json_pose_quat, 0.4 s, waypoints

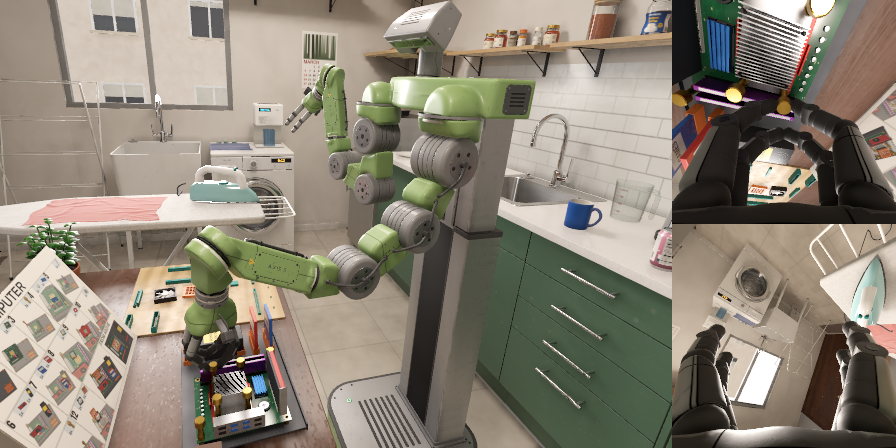R 222 -631 1231, 24 -75 -62, 74 56 -39, 126, tips 18 -74 147, 18 74 147, -18 74 147, -18 -74 147. L 609 271 840, 8 -15 -98, 95 32 3, 12, tips 19 14 146, 18 -14 147, -18 -6 144, -18 6 144. Base. Camera 583 984 1381, -29 -90 -34, -96 29 4
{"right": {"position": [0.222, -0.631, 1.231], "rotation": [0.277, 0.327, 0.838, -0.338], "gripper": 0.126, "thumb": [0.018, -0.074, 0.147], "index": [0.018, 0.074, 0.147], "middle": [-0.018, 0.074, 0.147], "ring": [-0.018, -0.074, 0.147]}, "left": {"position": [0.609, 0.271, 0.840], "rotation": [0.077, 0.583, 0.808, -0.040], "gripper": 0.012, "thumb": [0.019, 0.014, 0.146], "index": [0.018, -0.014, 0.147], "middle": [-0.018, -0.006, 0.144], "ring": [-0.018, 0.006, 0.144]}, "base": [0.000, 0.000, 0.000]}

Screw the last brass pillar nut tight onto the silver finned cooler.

{"left": {"position": [0.595, 0.274, 0.839], "rotation": [0.049, 0.888, 0.452, -0.071], "gripper": 0.000, "thumb": [0.018, 0.003, 0.142], "index": [0.019, 0.001, 0.141], "middle": [-0.018, 0.000, 0.141], "ring": [-0.018, 0.000, 0.141]}}
